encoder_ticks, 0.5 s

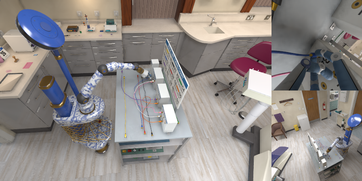R joints -38 44 -22 66 -5 30 28, 754 257 947, 71 3 -70, 70 4 71, 18, tips 0 28 102, 10 -3 144, -11 -4 144. Torso joints 410. Base. Camera 489 -797 1968, 6 65 -75, 100 -7 2
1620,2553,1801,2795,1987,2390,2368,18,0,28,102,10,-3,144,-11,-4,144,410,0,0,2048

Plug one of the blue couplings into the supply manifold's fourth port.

1631,2558,1809,2784,1990,2390,2358,3,0,28,102,-6,-2,137,6,-2,136,410,0,0,2048
